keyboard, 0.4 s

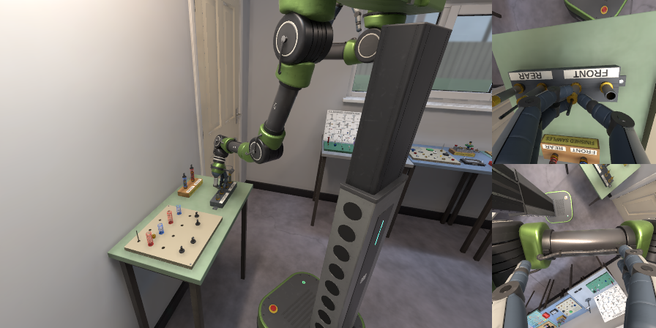R 400 -105 1110, 0 100 0, -63 0 78, 126, tips 0 -75 146, 12 74 147, -12 74 147. L -121 635 1047, 7 99 14, -44 16 -88, 5, tips 0 12 145, 12 -10 146, -12 -9 146. Base. Camera 1537, 1 43 90, 100 -2 0

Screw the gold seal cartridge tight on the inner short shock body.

L> a2 w2 e49 x5
